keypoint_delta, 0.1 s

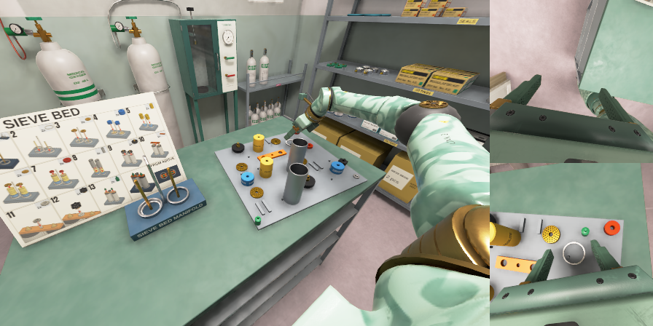R 209 400 671, -35 86 38, 73 0 68, 72. L -514 224 -53, 0 100 0, 83 0 56, 110. Base. Head -34 40. Camera 457, 0 65 76, 100 0 0

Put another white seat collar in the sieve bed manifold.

R500514501500499499500501499 L500500500 B500500500 E501500
